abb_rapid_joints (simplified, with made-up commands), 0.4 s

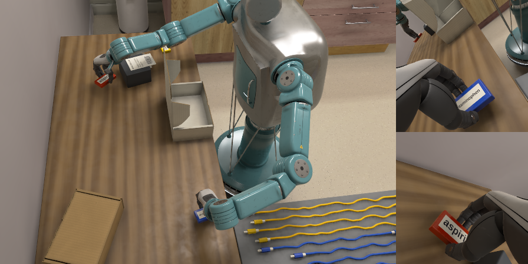R joints 77 6 -41 61 3 -105 76, 693 -200 851, 0 0 -100, 58 -81 0, 37, tips 15 18 124, 21 70 125, 4 70 125. L joints 55 62 -22 64 99 -103 -91, 481 485 831, 0 0 -100, -9 100 0, 37, tips 15 -19 124, 21 -71 125, 4 -71 126. Torso joints 189. Base. Camera 745 968 1940, -24 -57 -79, -95 32 6
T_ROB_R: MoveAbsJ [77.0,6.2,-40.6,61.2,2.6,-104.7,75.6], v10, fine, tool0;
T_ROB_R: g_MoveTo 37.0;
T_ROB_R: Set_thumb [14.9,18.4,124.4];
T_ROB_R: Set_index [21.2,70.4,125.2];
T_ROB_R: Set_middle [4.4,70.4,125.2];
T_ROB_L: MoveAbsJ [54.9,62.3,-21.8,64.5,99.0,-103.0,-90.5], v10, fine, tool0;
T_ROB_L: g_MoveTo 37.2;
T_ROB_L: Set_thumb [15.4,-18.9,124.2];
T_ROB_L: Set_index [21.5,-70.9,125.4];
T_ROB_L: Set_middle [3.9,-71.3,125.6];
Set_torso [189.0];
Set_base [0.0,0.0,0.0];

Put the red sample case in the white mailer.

T_ROB_R: MoveAbsJ [82.3,22.7,-49.7,88.4,24.3,-115.4,74.9], v300, fine, tool0;
T_ROB_R: g_MoveTo 22.1;
T_ROB_R: Set_thumb [15.4,30.7,122.3];
T_ROB_R: Set_index [20.7,63.6,124.0];
T_ROB_R: Set_middle [4.5,65.7,124.0];
T_ROB_L: MoveAbsJ [62.7,64.5,-24.9,65.7,101.7,-107.3,-85.9], v150, fine, tool0;
T_ROB_L: g_MoveTo 22.2;
T_ROB_L: Set_thumb [16.3,-30.8,122.1];
T_ROB_L: Set_index [21.2,-63.2,124.0];
T_ROB_L: Set_middle [4.0,-67.3,124.3];
Set_base [-0.2,0.0,0.0];
